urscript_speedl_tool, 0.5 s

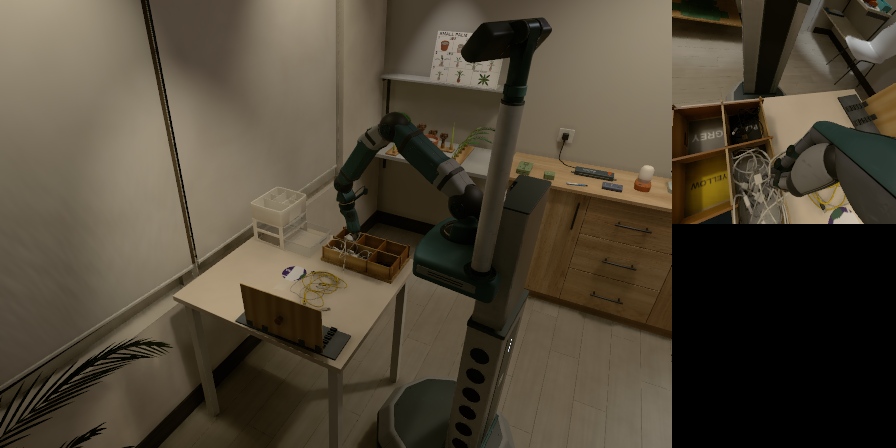R 77 988 1599, 8 88 47, 16 45 -88, 0, tips 15 39 125, 24 46 124, 8 47 125. Base. Camera 1151, 0 51 86, 100 0 0

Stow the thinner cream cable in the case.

speedl(in_tool([0.059, -0.072, -0.018, 0.12, 0.32, 0.74]), a=5)
rq_move(254)
set_thumb([0.000, 0.000, 0.000])
set_index([0.000, 0.000, 0.000])
set_middle([0.000, 0.000, 0.000])
set_base([0.000, 0.000, 0.000])
